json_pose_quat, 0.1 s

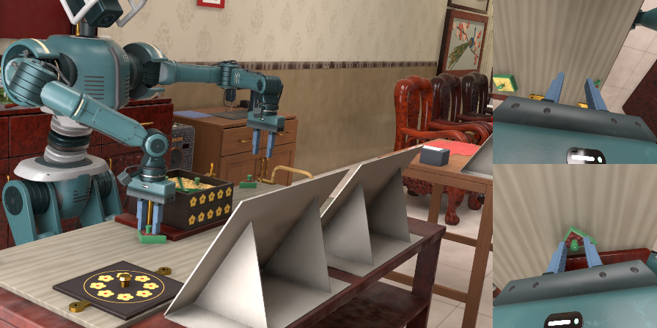R 473 -191 888, 0 0 -100, -99 -10 0, 32. L 434 363 1002, -1 -1 -100, -100 1 1, 40. Base. Camera 1483 -1350 1406, -53 82 -22, 83 56 9
{"right": {"position": [0.473, -0.191, 0.888], "rotation": [0.001, -0.743, 0.670, 0.002], "gripper": 0.032}, "left": {"position": [0.434, 0.363, 1.002], "rotation": [0.004, 0.705, -0.709, -0.001], "gripper": 0.040}, "base": [0.000, 0.000, 0.000]}

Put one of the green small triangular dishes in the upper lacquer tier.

{"right": {"position": [0.473, -0.191, 0.889], "gripper": 0.000}, "left": {"rotation": [0.005, 0.705, -0.709, -0.001]}}
